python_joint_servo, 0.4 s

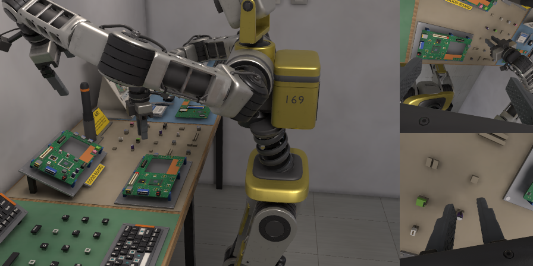R joints 71 48 -84 107 -104 86 24, 418 -195 915, 0 0 -100, -57 82 0, 28. L joints 126 43 -109 74 -36 91 -139, 474 180 1243, -9 -54 -83, 16 -83 53, 110. Torso joints 463. Base. Camera -37 1197 1569, 17 -90 -41, -98 -18 -2
right.servo_j([1.239, 0.834, -1.462, 1.862, -1.820, 1.506, 0.421])
right.gripper.move(0.028)
left.servo_j([2.191, 0.754, -1.902, 1.289, -0.627, 1.581, -2.431])
left.gripper.move(0.110)
torso.move(0.463)
base.move(0.000, 0.000, 0.000)

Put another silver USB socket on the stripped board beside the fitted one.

right.servo_j([1.274, 0.871, -1.469, 1.516, -1.753, 1.436, -0.599])
left.servo_j([2.191, 0.755, -1.902, 1.289, -0.628, 1.581, -2.431])
